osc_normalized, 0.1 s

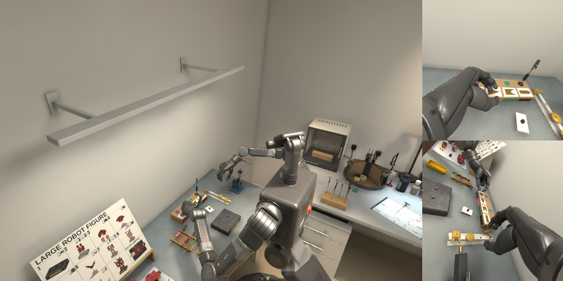R 483 -243 906, 12 21 -97, 46 86 24, 36, tips 15 21 125, 24 72 125, 6 72 125, -10 41 66, -21 39 60. L 527 36 863, 20 -73 -65, -98 -21 -5, 17, tips 15 -31 124, 24 -63 125, 6 -63 125, -10 -40 66, -22 -39 60. Base. Camera -230 941 1961, 50 -72 -48, -82 -57 0

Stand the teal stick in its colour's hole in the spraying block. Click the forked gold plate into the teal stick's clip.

[-0.035, 0.034, -0.024, -0.044, 0.009, 0.108, 0.25, 0.000, 0.000, 0.000, 0.000, 0.000, 0.000, 0.000, 0.000, 0.000, 0.000, 0.000, 0.000, 0.000, 0.000, 0.000, -0.058, 0.084, 0.000, 0.099, 0.003, -0.015, 0.64, 0.000, 0.000, 0.000, 0.000, 0.000, 0.000, 0.000, 0.000, 0.000, 0.000, 0.000, 0.000, 0.000, 0.000, 0.000, 0.000, 0.000, 0.000]
